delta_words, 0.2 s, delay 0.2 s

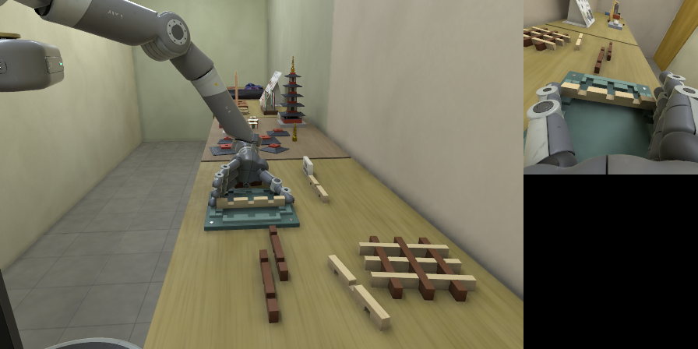R -27 328 803, 8 24 -97, -98 -15 -12, 152, tips 0 -97 173, 30 90 178, 0 90 178, -30 95 177. Camera 378, 0 32 95, 100 0 0

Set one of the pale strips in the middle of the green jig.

R right 1 down 1 near 1 tipaway 0t500503501i500499501m500499500r500497501
